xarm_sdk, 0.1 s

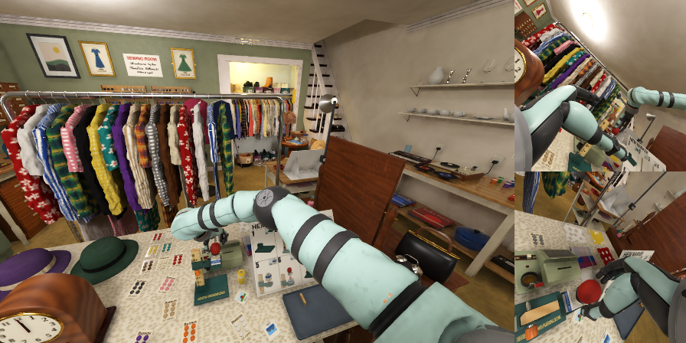R 582 -106 255, 3 4 -100, 38 -93 -2, 51, tips 13 8 105, 20 71 105, 5 70 105. L 348 182 266, 21 -96 17, -92 -26 -30, 81, tips 13 10 103, 18 -89 104, 3 -89 105. Base. Camera 89 -38 777, 82 -40 -41, -43 -90 1
right.set_servo_cartesian([582.1, -105.8, 254.6, -178.7, -2.4, 22.1])
right.set_gripper_position(533)
right.move_thumb(12.5, 7.7, 104.6)
right.move_index(20.2, 71.2, 105.0)
right.move_middle(5.3, 70.4, 105.3)
left.set_servo_cartesian([347.8, 182.0, 265.9, -60.1, -70.1, 164.1])
left.set_gripper_position(850)
left.move_thumb(12.7, 10.3, 103.3)
left.move_index(17.8, -89.0, 104.3)
left.move_middle(3.4, -89.5, 105.3)
base.move(0.0, 0.0, 0.0)

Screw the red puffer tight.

right.set_servo_cartesian([565.0, -106.3, 283.5, -178.0, -2.3, 21.6])
right.move_thumb(12.7, 7.8, 104.7)
right.move_index(20.3, 71.3, 105.0)
right.move_middle(5.4, 70.6, 105.4)
left.set_servo_cartesian([347.4, 182.0, 266.0, -60.4, -70.0, 164.4])
base.move(0.0, -0.2, 0.0)
